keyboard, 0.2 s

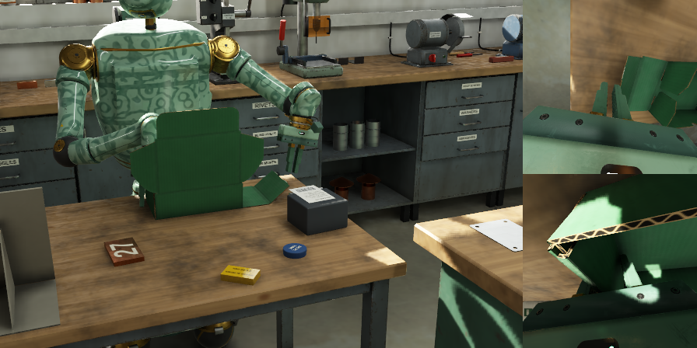R -315 619 1604, -3 90 -43, 95 15 26, 36. L 81 567 1736, -19 96 -21, -93 -24 -27, 10. Base. Camera 644, 0 32 95, 100 2 0

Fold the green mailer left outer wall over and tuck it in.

L> a1 x2
